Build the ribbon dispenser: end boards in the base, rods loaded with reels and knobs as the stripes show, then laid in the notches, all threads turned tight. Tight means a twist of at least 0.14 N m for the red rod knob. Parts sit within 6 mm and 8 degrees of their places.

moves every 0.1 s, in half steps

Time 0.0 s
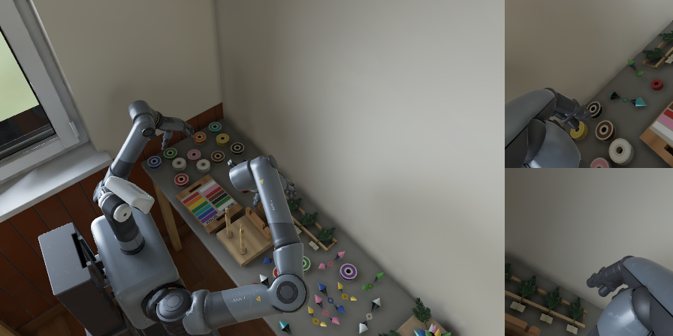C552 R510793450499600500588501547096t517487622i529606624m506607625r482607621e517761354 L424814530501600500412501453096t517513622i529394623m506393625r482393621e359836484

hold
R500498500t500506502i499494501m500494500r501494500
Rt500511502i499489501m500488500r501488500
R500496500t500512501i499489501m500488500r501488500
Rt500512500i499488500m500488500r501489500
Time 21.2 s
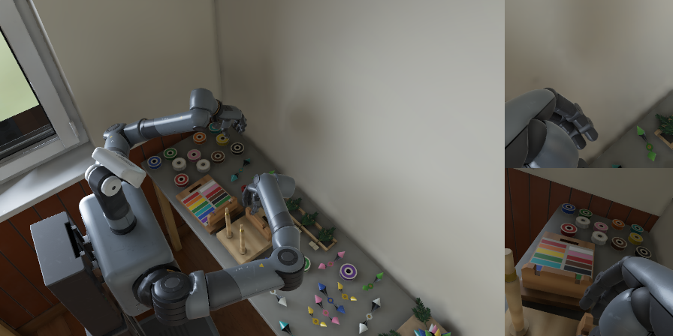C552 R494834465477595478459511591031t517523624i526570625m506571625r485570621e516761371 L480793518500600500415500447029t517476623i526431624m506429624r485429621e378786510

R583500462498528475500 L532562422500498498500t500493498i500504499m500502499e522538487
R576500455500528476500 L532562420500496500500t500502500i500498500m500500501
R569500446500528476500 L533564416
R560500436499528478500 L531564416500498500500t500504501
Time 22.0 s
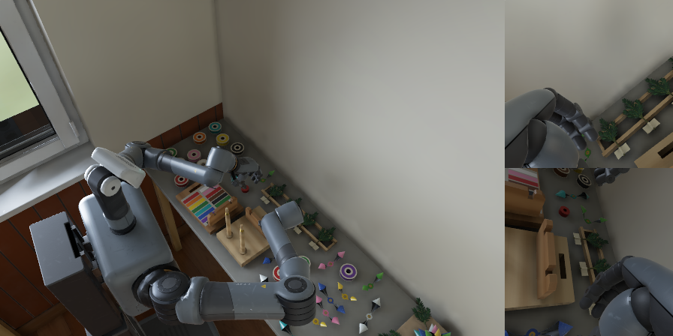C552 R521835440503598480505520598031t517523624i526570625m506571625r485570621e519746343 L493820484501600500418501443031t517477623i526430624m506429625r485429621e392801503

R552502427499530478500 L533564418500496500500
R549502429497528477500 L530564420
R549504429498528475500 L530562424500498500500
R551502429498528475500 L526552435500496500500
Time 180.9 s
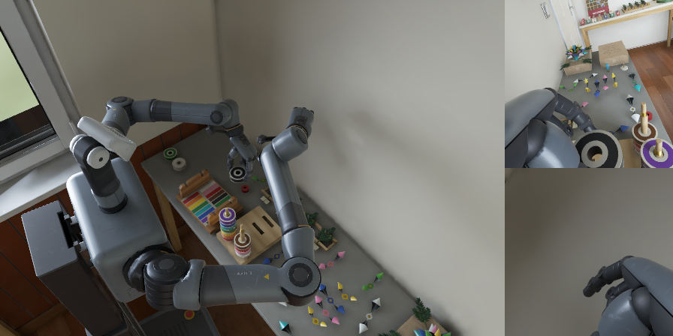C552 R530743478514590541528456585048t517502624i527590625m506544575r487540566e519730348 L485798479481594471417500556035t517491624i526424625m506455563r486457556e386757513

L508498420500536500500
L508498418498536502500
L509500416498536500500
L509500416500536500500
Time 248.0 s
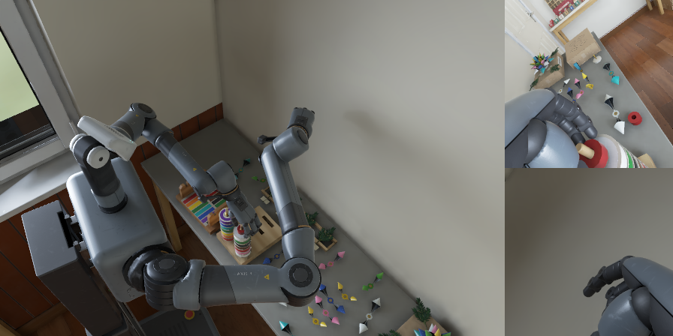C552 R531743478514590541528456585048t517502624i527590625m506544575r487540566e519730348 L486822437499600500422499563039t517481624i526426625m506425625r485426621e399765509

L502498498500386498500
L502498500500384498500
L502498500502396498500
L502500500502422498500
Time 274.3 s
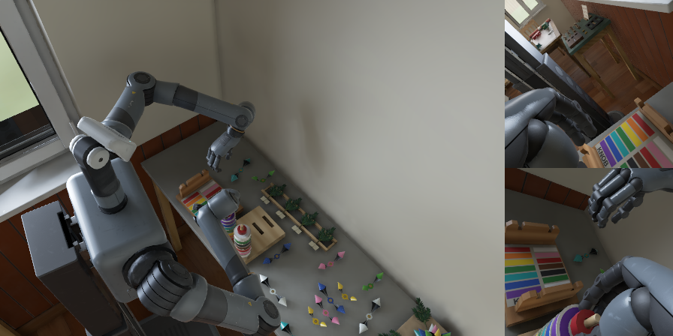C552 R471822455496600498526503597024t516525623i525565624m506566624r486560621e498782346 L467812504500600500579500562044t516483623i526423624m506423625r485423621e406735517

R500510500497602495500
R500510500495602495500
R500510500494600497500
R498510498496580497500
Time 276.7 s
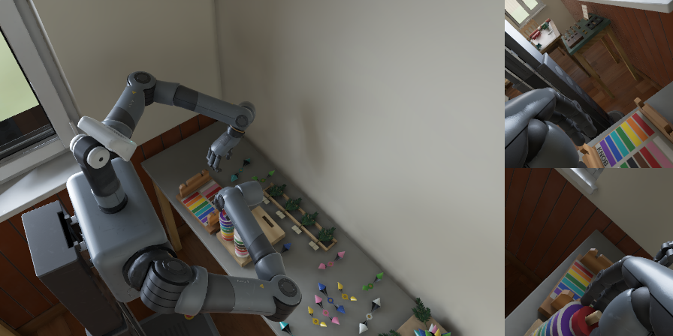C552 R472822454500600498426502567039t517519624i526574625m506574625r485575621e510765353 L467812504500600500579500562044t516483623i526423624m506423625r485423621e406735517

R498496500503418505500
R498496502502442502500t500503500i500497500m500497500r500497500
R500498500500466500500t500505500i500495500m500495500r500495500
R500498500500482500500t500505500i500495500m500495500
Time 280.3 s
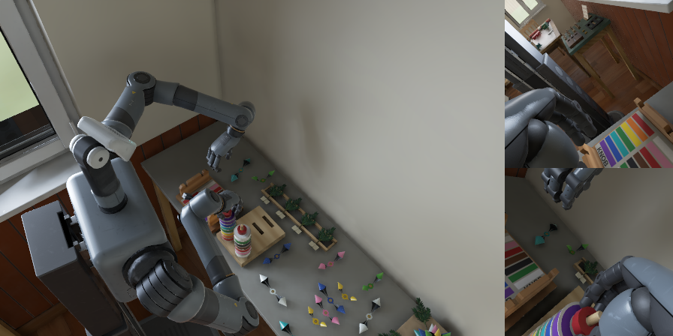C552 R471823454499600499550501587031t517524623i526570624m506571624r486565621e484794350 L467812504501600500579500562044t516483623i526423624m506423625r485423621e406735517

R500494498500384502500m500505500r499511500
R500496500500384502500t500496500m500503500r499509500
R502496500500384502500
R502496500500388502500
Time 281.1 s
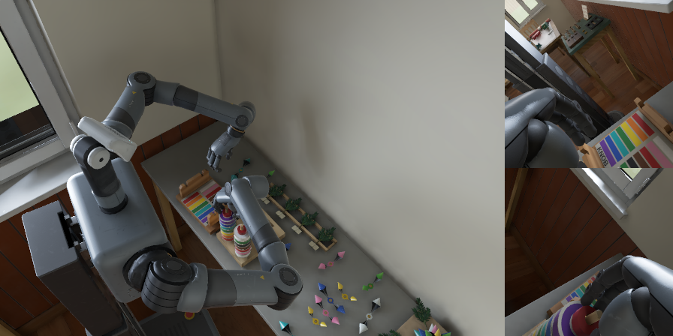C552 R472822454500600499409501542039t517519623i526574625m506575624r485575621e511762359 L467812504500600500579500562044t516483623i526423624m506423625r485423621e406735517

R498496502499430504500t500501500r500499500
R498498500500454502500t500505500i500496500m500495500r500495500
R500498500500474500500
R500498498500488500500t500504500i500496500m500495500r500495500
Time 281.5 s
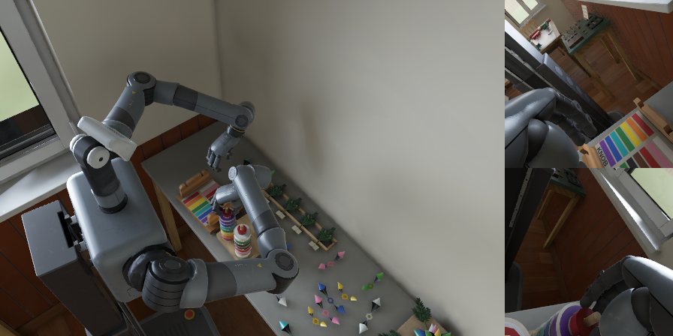C552 R471822454499600500401499512031t517523623i526571625m506571624r485570621e510760368 L467812504500600500579500562044t516483623i526423624m506423625r485423621e406735517

Rt500503500i500496500m500495500r500495500
Rt500503500i500496500m500495500r500495500
Rt500503500i500496500m500495500r500495500
Rt500501500i500499500m500499500r500496500
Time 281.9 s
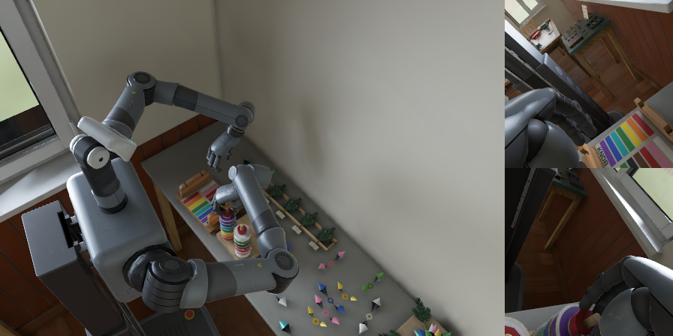C552 R471822454499600500401499511027t517524624i525568625m506567625r486564621e510760369 L467812504500600500579500562044t516483623i526423624m506423625r485423621e406735517

R500504500500510500500t501512498i500495499m500498499
R500506500500528500500t502522494i499490497m500495498
R500506498500554500500t503526492i499487496m500493497
R500508498500578500500t503523492m500492497
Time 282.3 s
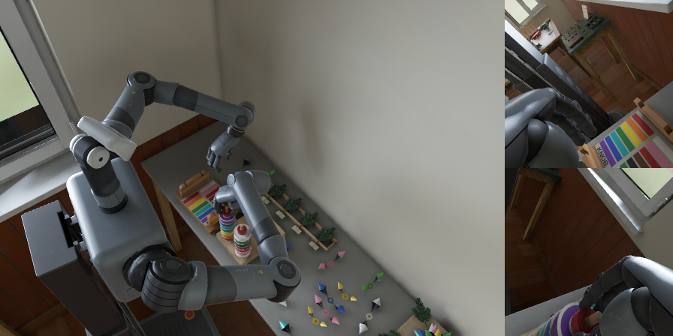C552 R471822454499600500405500533024t516527623i525567624m506568625r486563621e511761363 L467812504501600500579500562044t516483623i526423624m506423625r485423621e406735517

R500508498500590500500t504524492i499485496m500490497r500498500
R498508498500594500500
R498508498500596500500
R498508498500594500500
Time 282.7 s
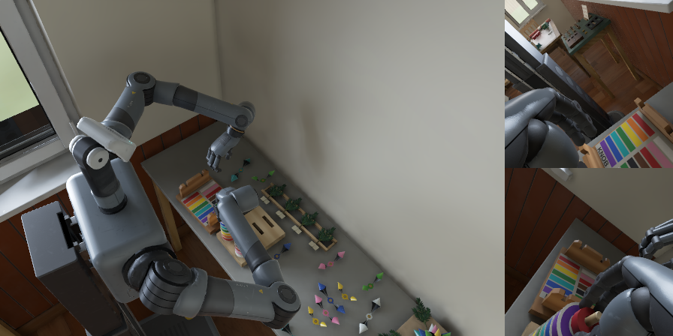C552 R471822454499600499456500590024t516527623i525567625m506568625r486561621e510767349 L467812504501600500579500562044t516483623i526423624m506423625r485423621e406735517

R498510500500594500500
R498510500500596500500
R498510500500596500500
R500510500498596498500
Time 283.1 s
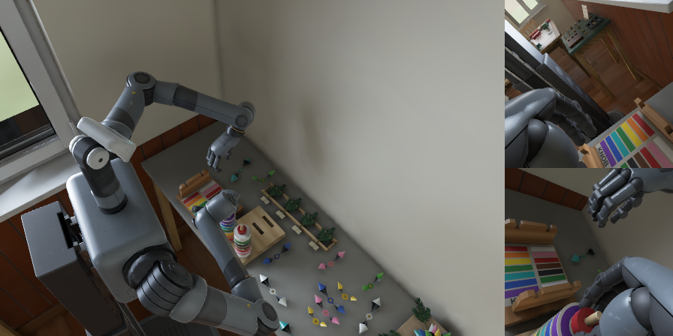C552 R471822454499600500526500596024t516527623i525567625m506568625r486561621e497784345 L467812504501600500579500562044t516483623i526423624m506423625r485423621e406735517

R500510500498596498500
R500510500498596498500
R500510500498582500500
R500510498498562500500
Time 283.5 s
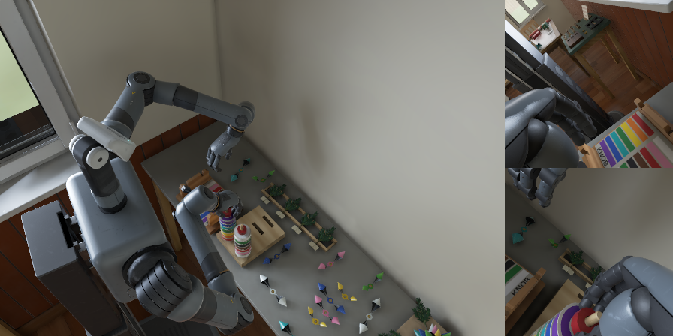C552 R471822455499600500579501561024t516527623i525567625m506568625r486561621e481795354 L466812504501600500579500562044t516483623i526423624m506423625r485423621e406735517

R500510498498536500500
R500510498498514500500
hold
hold
Rt504523493
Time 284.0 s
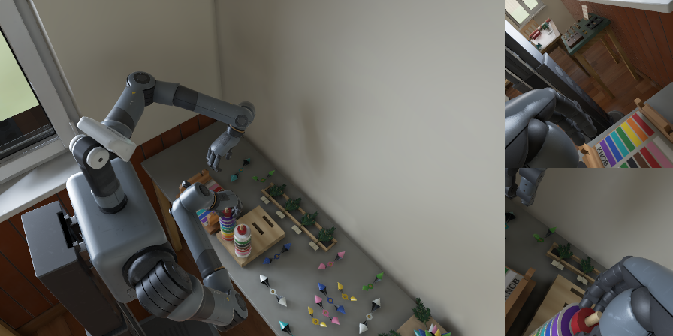C552 R471822455499600500585500553024t516527623i525567625m506567625r486561621e477797357 L467812504501600500579500562044t516483623i526423624m506423625r485423621e406735517

R500508498t502511497i499493498m500495498
R500506498498498500500t499500500i500501500m500500501
R500504498500480500500t500499500m500501500r500501500
R500504498500458502500t500499500i500502500m500502500r500502500e539482470
R502500500498430502500t500499500i500502500m500502499r500503500
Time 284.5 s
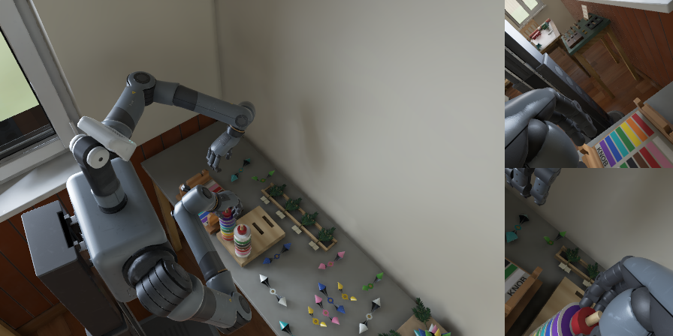C552 R471823455499600500579500561027t516525623i526569625m506569625r486561621e481795354 L467812504501600500579500562044t516483623i526423624m506423625r485423621e406735517

R502498500498406502500t500497500i500503500m500503500r500504500
R500496498500396502500t500494500i500505500m500506500r499511500e582440452
R500496498502394502500i500504500m500504500r499511500
R502496500502394502500
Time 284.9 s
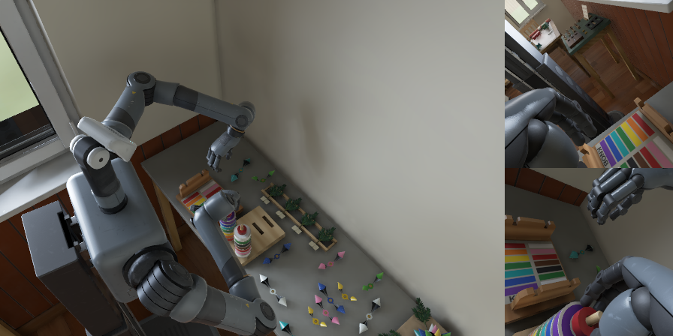C552 R471823454500600498520502598036t516521623i526573625m506574625r485569621e497783345 L467812504500600500579500562044t516483623i526423624m506423625r485423621e406735517

R502496500500394502500
R502498500500396502500
R502498500500398502500t501500500e544420553
R502498502500396502500
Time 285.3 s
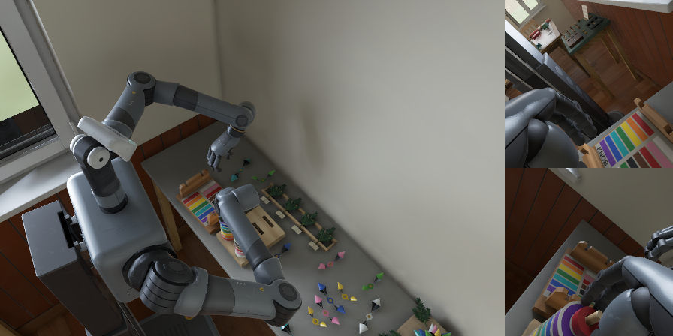C552 R471823454501600499444502583040t516519623i526575625m506575625r485575621e511764352 L467812504500600500579500562044t516483623i526423624m506423625r485423621e406735517

R500496502501396504500
R498496502501416504500
R498496502500440502500t500502500i500498500m500498500r500498500
R498498500498462502500t500505500i500495500m500495500r500495500
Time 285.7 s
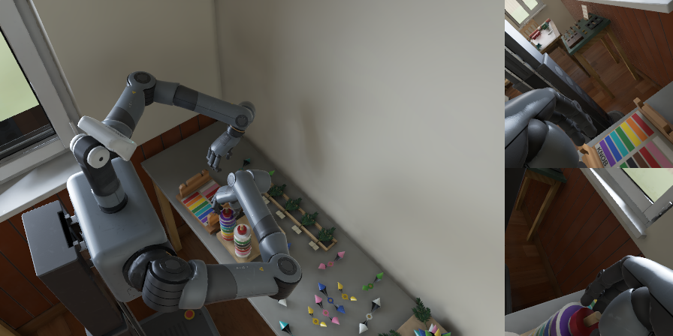C552 R471822454500600500403500525039t517519623i526574625m506574625r485574621e511759365 L467812504500600500579500562044t516483623i526423624m506423625r485423621e406735517

R498498498500478502500m500495500
R500498498500490500500t500504500i500495500m500495500r500495500
Rt500503500i500495500m500495500r500495500
Rt500503500i500495500m500495500r500495500
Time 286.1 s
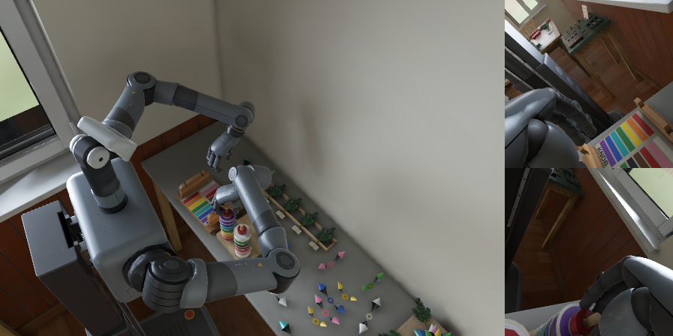C552 R471822454499600500401499514029t517523623i526569625m506569625r485569621e510759368 L467812504500600500579500562044t516483623i526423624m506423625r485423621e406735517

Rt500498500i500497500m500500499r500495500
Rt500508499i500496499m500498499r500496500
R500502500500502500500t501519495i499492497m500496498
R500504500500520500500t502521495i499491497m500495499
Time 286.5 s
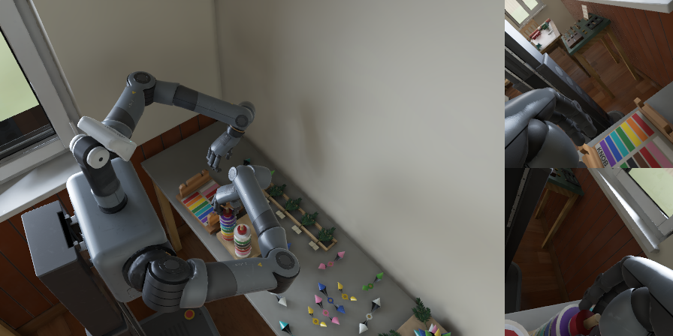C552 R471822454499600500401499515026t517525623i525566625m506568624r486563621e510759368 L467812504500600500579500562044t516483623i526423624m506423625r485423621e406735517

R500506500500540500500t502517495
R500510498500566498500t503518495i499489497m500492498r500498500
R500510498500588498500t503521494i499487496m500491497
R501508496500596500500t504523493i499485496m500490497
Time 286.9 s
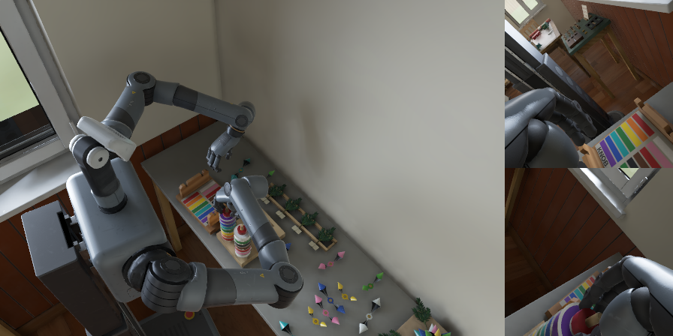C552 R471823454500600499419500558024t516526623i525566624m506568625r486561621e512760357 L467812504501600500579500562044t516483623i526423624m506423625r485423621e406735517

R498508498500600502500t504524493
R498508500500600500500
R498510500500598498500
R498510500500600498500
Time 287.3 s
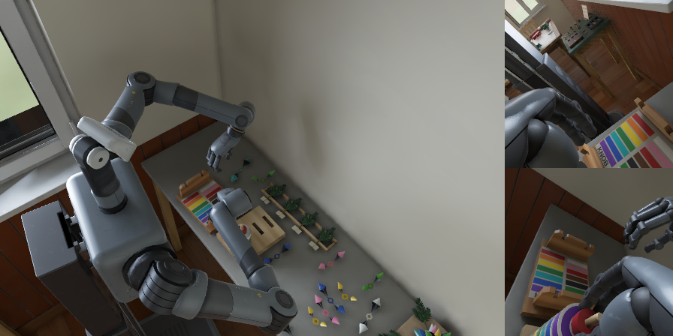C552 R471823454499600499471501596024t515526623i525566624m506567625r486561621e506772346 L467812504500600500579500562044t516483623i526423624m506423625r485423621e406735517

R500510500500600500500
R502510500500600500500
R502510500500600498500t506524492
R500510500498598498500
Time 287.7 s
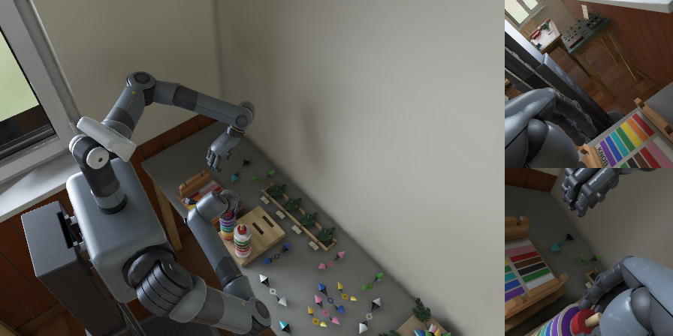C552 R471823455498600500552501585024t516526623i525566624m506567625r486561621e490790349 L467812504501600500579500562044t516483623i526423624m506423625r485423621e406735517

R500510498498582498500
R500510498498560498500
R500510498498534500500
hold
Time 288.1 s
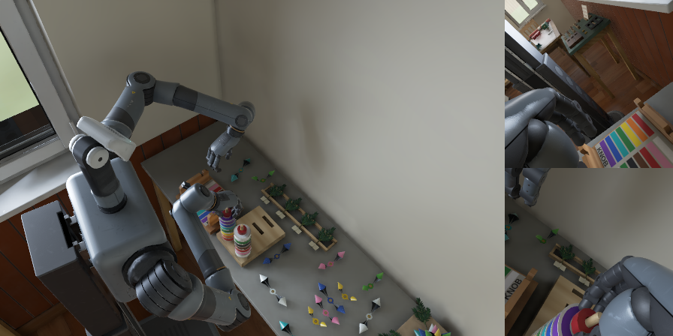C552 R471823455499600501584500555024t517526623i525566625m506567625r486561621e478796357 L467812504501600500579500562044t516483623i526423624m506423625r485423621e406735517

hold
hold
R500508498t503519495i499488497m500492498
R500506498498498500500t501507498i500496499m500497499
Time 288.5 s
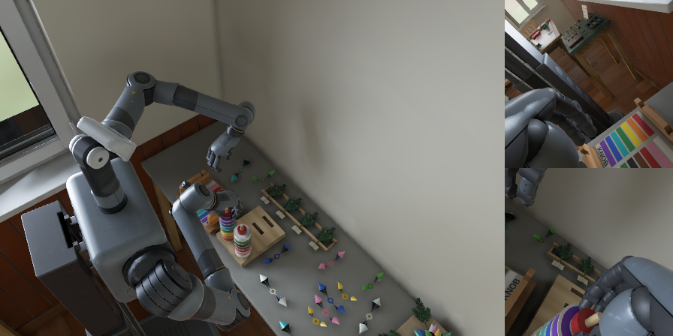C552 R471823455499600501585500553024t517526623i525566625m506568625r486561621e478796357 L467812504501600500579500562044t516483623i526423624m506423625r485423621e406735517

R500504498498480500500t500499500i500501500m500501500
R500504498498456500500t500499500i500501500m500501500r500502500e541482472
R503504496498428502500t500499500i500501500m500502500r500503500
R503500496498404502500t500498500i500502500m500502500r500503500
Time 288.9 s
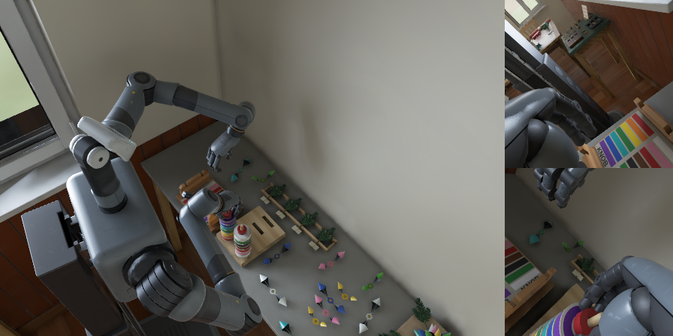C552 R471823455499600499557501582029t517524623i525568625m506570625r486563621e486792352 L467812504501600500579500562044t516483623i526423624m506423625r485423621e406735517

R502496498500394502500t500496500i501506500m500505500r499506500e584432454
R500494498500390502500t500495500i501507500m500505500r499511500
R500496500500390502500i500504500r499510500
R502498500500390502500
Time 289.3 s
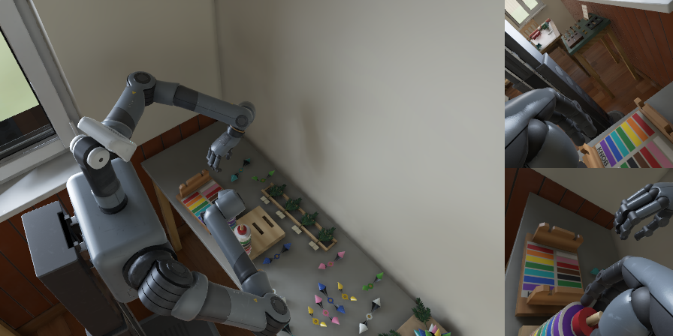C552 R471823454500600498477502597039t517519623i526575625m506575625r485573621e503776346 L467812504500600500579500562044t516483623i526423624m506423625r485423621e406735517

R504498501500394502500
R504496501500396502500e540420557
R504498501500396502500
R500496502499396504500
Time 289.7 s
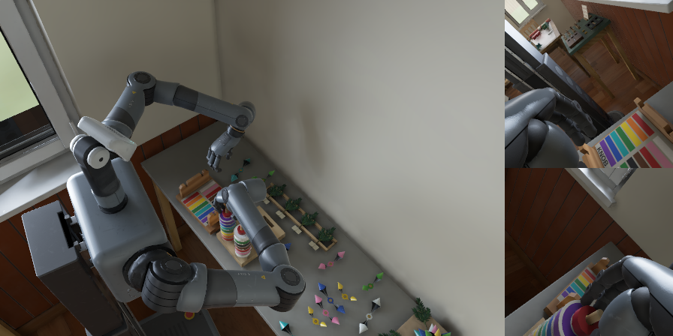C552 R472823454501600499415502553039t517519623i526575625m506575625r485574621e513759357 L467812504500600500579500562044t516483623i526423624m506423625r485423621e406735517

R498496502499394504500
R498496502500392502500
R500498502500390502500
R500498502500390502500
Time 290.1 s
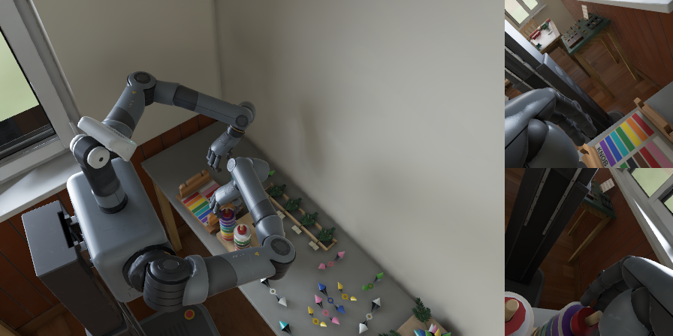C552 R472823454500600500401500484039t517519623i526574625m506575625r485574621e508757376 L467812504500600500579500562044t516483623i526423624m506423625r485423621e406735517

R498498500498410502500
R500498500498436500500t500502501i500498500m500498500r500498500
R500498500500460500500t500505501i499494500m500494500r500495500
R500498498500478500500
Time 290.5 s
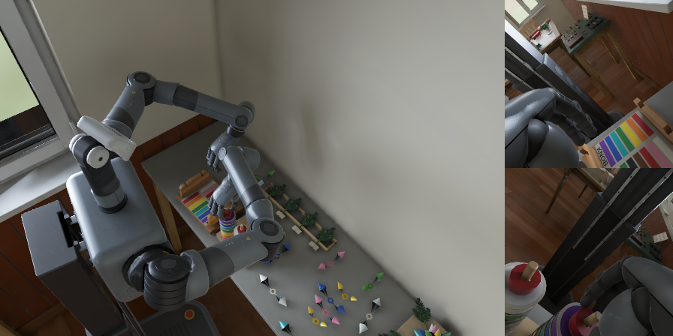C552 R471822454499600500423499436033t517522624i526571625m506571625r485571621e502755388 L467812504501600500579500562044t516483623i526423624m506423625r485423621e406735517

R500500498500490500500t500506500i499494500m500494500r500495500
R500500500t500506500i499494500m500494500r500495500
Rt500501500i499494500m500497500r500495500
Rt500508498i500495499m500498499r501494500
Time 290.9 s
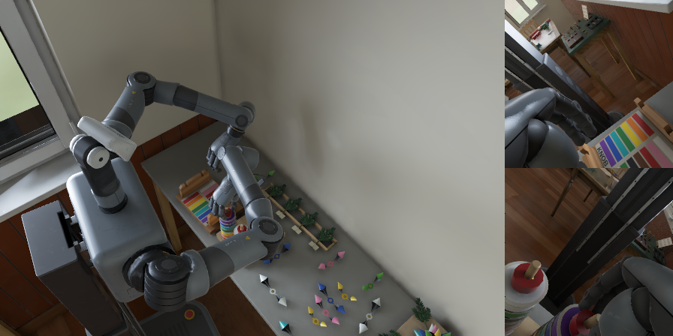C552 R472822454499600500425499434027t517523624i525566625m506567625r486565621e501754389 L467812504500600500579500562044t516483623i526423624m506423625r485423621e406735517

Rt501519495i499491497m500496498
Rt503528490i499487495m500493497
R500502500500516500500t503527491
R500504500500536498500t504526491i499484495m500490496r500498500
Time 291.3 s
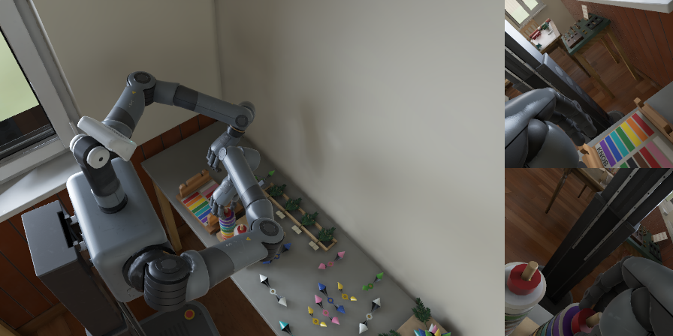C552 R471823454499600500419499441024t516527623i525567625m506569625r486562621e502755388 L467812504500600500579500562044t516483623i526423624m506423625r485423621e406735517

R500508498500562498500t504525492m500489496
R501510496500586500500
R503508496500598500500
R502508498500600500500
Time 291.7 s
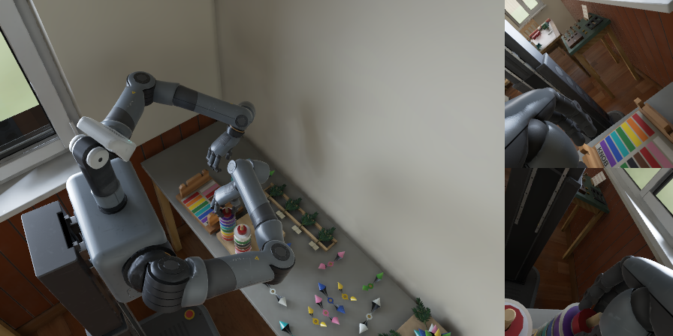C552 R471823454500600499400500492024t516527623i525566625m506568624r486560621e508759374 L467812504501600500579500562044t516483623i526423624m506423625r485423621e406735517

R500508500502600500500
R500508498502600500500
R500508498500600500500
R500510498500600500500
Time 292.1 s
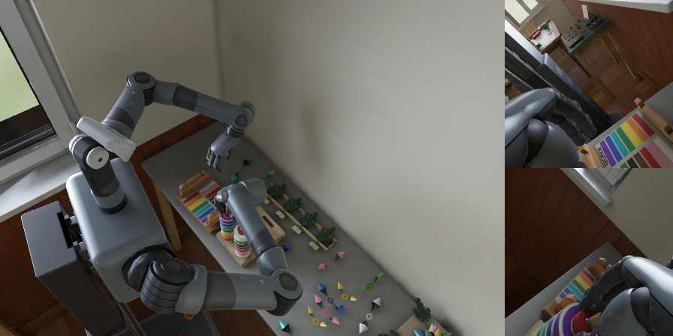C552 R471823454500600499428501569024t516527623i525566625m506568624r486560621e511763356 L467812504501600500579500562044t516483623i526423624m506423625r485423621e406735517

R498510498500600500500
R498510498500598500500
R498510498500600500500t506526492
R500510500500600498500
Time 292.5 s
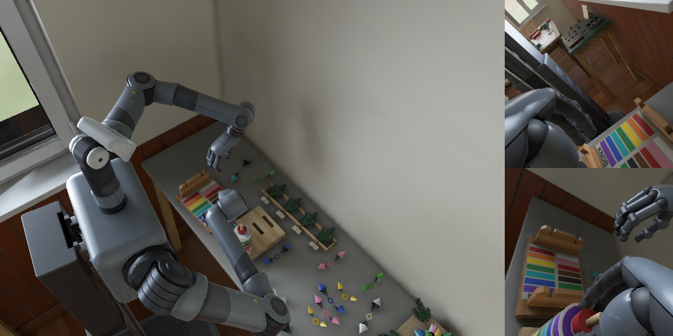C552 R471823454499600499494500600024t516527623i525566625m506568624r486560621e504776345 L467812504501600500579500562044t516483623i526423624m506423625r485423621e406735517

R500510500500602498500
R500510500500602498500
R500510500498596498500
R500512498498576500500
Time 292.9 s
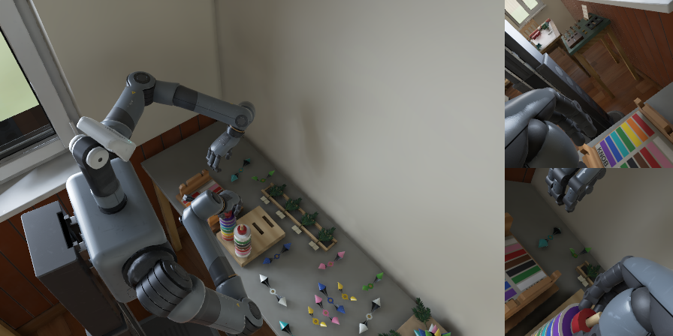C552 R471823455499600500562500579024t517527624i525566625m506568624r486560621e487792349 L467812504501600500579500562044t516483623i526423624m506423625r485423621e406735517

R500510498498554500500
R501510496498528498500
hold
hold
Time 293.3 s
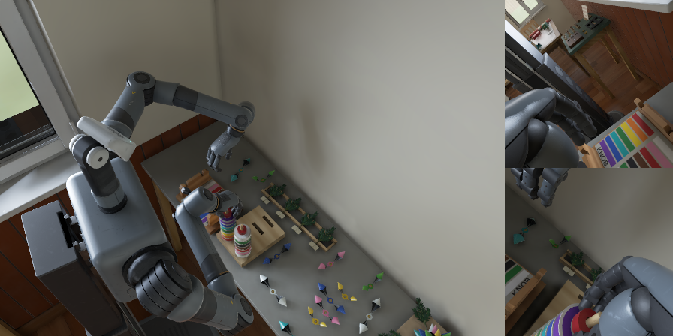C552 R471823455500600501575500566024t518527624i525566625m506568624r486560621e480795353 L467812504501600500579500562044t516483623i526423624m506423625r485423621e406735517

hold
R500508498t502518495i499489497m500493498
R500506500498498502500t501505499i500497499m500498500
R500506500498480502500t500499500i500501500m500501500r500501500
R500504498498458500500t500499500i500501500m500501500r500502500e538480477
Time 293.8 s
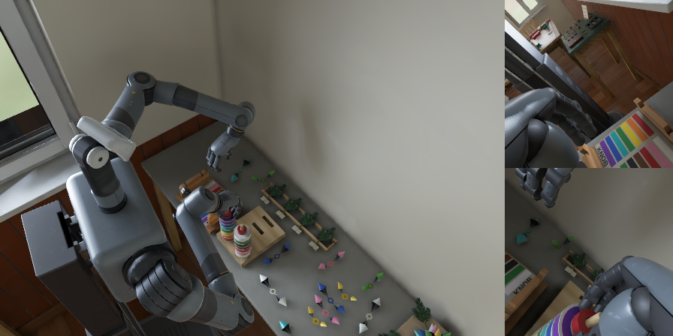C552 R471823455499600500571500571026t518525624i525567625m506569625r486560621e482795352 L467812504501600500579500562044t516483623i526423624m506423625r485423621e406735517

R501502496498432500500t500499500i500502500m500502500r500503500
R502498498498410502500t500498500i500503500m500502500r500503500
R502496498498398502500t500494500i501507500m500506500r499508500
R500496500500396502500t499494500i501507500r499511500e581416486
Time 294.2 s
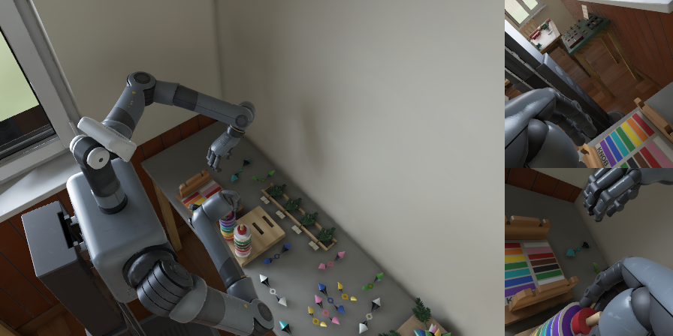C552 R471823454500600498516502599032t518522624i526571625m506572625r486565621e496785345 L467812504501600500579500562044t516483623i526423624m506423625r485423621e406735517

R502496500500396502500t499496500i500504500m500502500r499510500
R504498501500396502500
R502498500500398502500e552416546
R504498501500398502500
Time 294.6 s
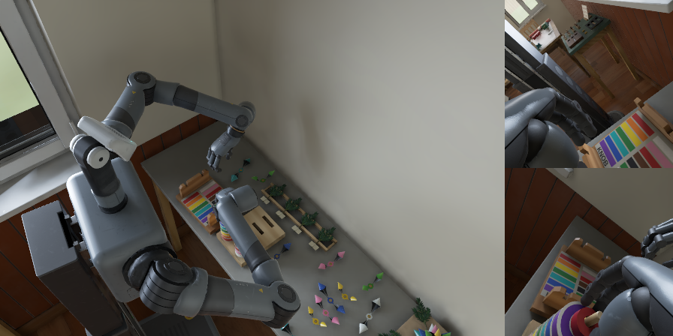C552 R471823454501600498442502581039t517519624i526575625m506574625r485575621e510765351 L467812504500600500579500562044t516483623i526423624m506423625r485423621e406735517

R500496502500396502500
R500496502500396502500
R498498500499396504500
R498498500499396504500
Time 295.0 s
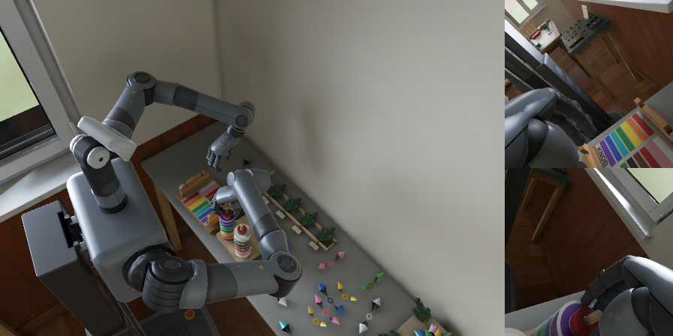C552 R472823454500600500401500516039t517519624i526575625m506574625r485575621e511758368 L467812504500600500579500562044t516483623i526423624m506423625r485423621e406735517

R498498500500396502500
R500498500498400500500
R500498500498420500500
R498498500500442500500t500505500i500497500m500497500r500497500
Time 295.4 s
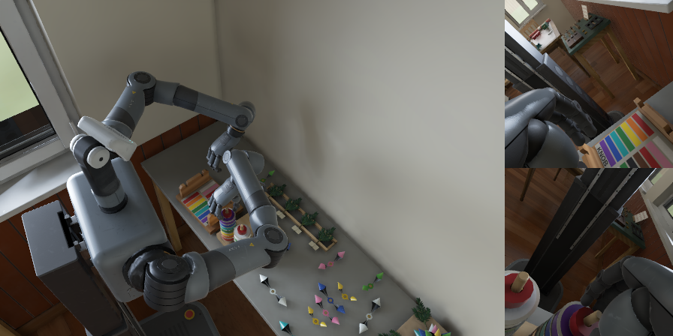C552 R472823454499600500414499449039t517519624i526575625m506574625r485575621e504756385 L467812504500600500579500562044t516483623i526423624m506423625r485423621e406735517

R500498500500464500500t500507500i499495500m500495500r500495500
R500500500498482500500t500507500i499495500m500495500r500495500
R500500498498492500500t500505500i499494500m500495500r500495500
Rt500505500i499494500m500495500r500495500
